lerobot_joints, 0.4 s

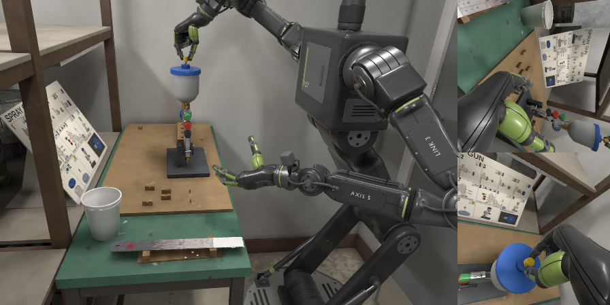R joints 132 51 -106 119 -97 93 -87, 446 -227 380, 2 3 -100, 87 -49 0, 4, tips 15 34 124, 16 60 125, 7 46 63, -10 43 56, -22 41 51. L joints -28 47 -18 135 16 -7 146, 335 105 177, 37 -89 28, -76 -11 64, 96, tips 15 13 123, 21 -106 124, 4 -107 125, -13 -107 122, -28 -104 102. Torso joints 453. Base. Camera 488 898 534, -16 -90 -40, -99 15 4
{"right_j1.pos": 131.5, "right_j2.pos": 50.9, "right_j3.pos": -106.0, "right_j4.pos": 119.0, "right_j5.pos": -96.9, "right_j6.pos": 93.0, "right_j7.pos": -87.1, "right_grip.pos": 4, "right_thumb_x.pos": 14.7, "right_thumb_y.pos": 33.8, "right_thumb_z.pos": 124.0, "right_index_x.pos": 15.7, "right_index_y.pos": 59.8, "right_index_z.pos": 124.7, "right_middle_x.pos": 6.8, "right_middle_y.pos": 45.5, "right_middle_z.pos": 62.7, "right_ring_x.pos": -10.0, "right_ring_y.pos": 42.9, "right_ring_z.pos": 55.8, "right_little_x.pos": -21.8, "right_little_y.pos": 41.5, "right_little_z.pos": 50.9, "left_j1.pos": -28.2, "left_j2.pos": 47.4, "left_j3.pos": -18.3, "left_j4.pos": 134.9, "left_j5.pos": 15.6, "left_j6.pos": -7.1, "left_j7.pos": 146.2, "left_grip.pos": 100, "left_thumb_x.pos": 15.1, "left_thumb_y.pos": 12.7, "left_thumb_z.pos": 122.6, "left_index_x.pos": 20.7, "left_index_y.pos": -106.4, "left_index_z.pos": 123.9, "left_middle_x.pos": 3.8, "left_middle_y.pos": -106.6, "left_middle_z.pos": 125.2, "left_ring_x.pos": -12.6, "left_ring_y.pos": -106.6, "left_ring_z.pos": 121.9, "left_little_x.pos": -27.8, "left_little_y.pos": -104.1, "left_little_z.pos": 102.2, "t1.pos": 453.2, "forward.pos": 0.0, "left.pos": 0.0, "turn_left.pos": 0.0}

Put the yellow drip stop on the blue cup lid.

{"right_j1.pos": 131.1, "right_j2.pos": 51.0, "right_j3.pos": -106.2, "right_j4.pos": 119.5, "right_j5.pos": -97.3, "right_j6.pos": 92.8, "right_j7.pos": -86.5, "right_grip.pos": 0, "right_thumb_x.pos": 15.2, "right_thumb_y.pos": 41.9, "right_thumb_z.pos": 121.9, "right_index_x.pos": 16.7, "right_index_y.pos": 52.4, "right_index_z.pos": 122.4, "right_middle_x.pos": 6.7, "right_middle_y.pos": 45.6, "right_middle_z.pos": 62.9, "right_ring_x.pos": -10.2, "right_ring_y.pos": 43.2, "right_ring_z.pos": 55.7, "right_little_x.pos": -21.4, "right_little_y.pos": 41.3, "right_little_z.pos": 51.4, "left_j1.pos": -28.2, "left_j2.pos": 47.4, "left_j3.pos": -18.3, "left_j4.pos": 134.9, "left_j5.pos": 15.6, "left_j6.pos": -7.1, "left_j7.pos": 146.2, "left_grip.pos": 100, "left_thumb_x.pos": 15.1, "left_thumb_y.pos": 13.1, "left_thumb_z.pos": 122.2, "left_index_x.pos": 20.6, "left_index_y.pos": -107.4, "left_index_z.pos": 123.4, "left_middle_x.pos": 3.8, "left_middle_y.pos": -106.5, "left_middle_z.pos": 125.2, "left_ring_x.pos": -12.5, "left_ring_y.pos": -106.0, "left_ring_z.pos": 122.0, "left_little_x.pos": -27.7, "left_little_y.pos": -104.5, "left_little_z.pos": 102.7, "t1.pos": 453.2, "forward.pos": 0.0, "left.pos": 0.0, "turn_left.pos": 0.0}
